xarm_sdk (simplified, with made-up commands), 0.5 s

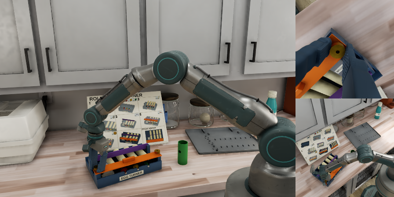R 586 424 94, 12 6 -99, 91 39 13, 27. Base. Camera -325 692 648, 83 -50 -26, -52 -85 -2
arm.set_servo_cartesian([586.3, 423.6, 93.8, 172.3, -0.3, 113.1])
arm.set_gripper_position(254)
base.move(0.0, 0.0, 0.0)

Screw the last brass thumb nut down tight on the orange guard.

arm.set_servo_cartesian([585.6, 410.9, 94.1, 173.0, -0.1, 60.0])
arm.set_gripper_position(134)
